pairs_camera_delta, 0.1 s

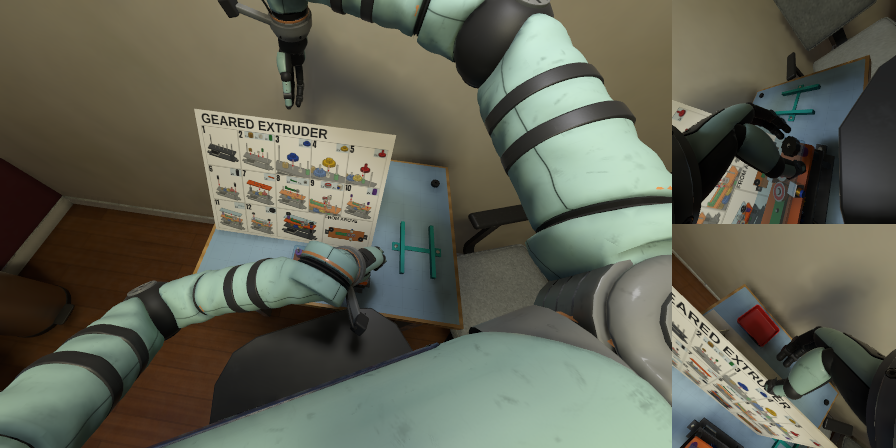R -88 -242 484, -8 85 53, 8 -52 85, 30, tips 12 18 104, 18 60 105, 3 61 105. L 59 101 504, -3 47 88, -74 58 -34, 43, tips 12 -11 104, 20 -66 105, 5 -67 105. Base. Head -17 55. Camera 610, 4 -47 -88

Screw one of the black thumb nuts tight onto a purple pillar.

R: position x=+0 y=+0 z=+0 grip=-1 thumb thumb_x=+0 thumb_y=+0 thumb_z=+0 index index_x=+0 index_y=+0 index_z=+0 middle middle_x=+0 middle_y=+0 middle_z=+0 | L: position x=+1 y=-1 z=+0 rotation rx=+0.0 ry=-0.1 rz=+0.1 grip=-1 thumb thumb_x=+1 thumb_y=-1 thumb_z=+0 index index_x=+0 index_y=+0 index_z=+0 middle middle_x=+0 middle_y=+0 middle_z=+0 | base forward=+0 left=+0 turn_left=+0.0
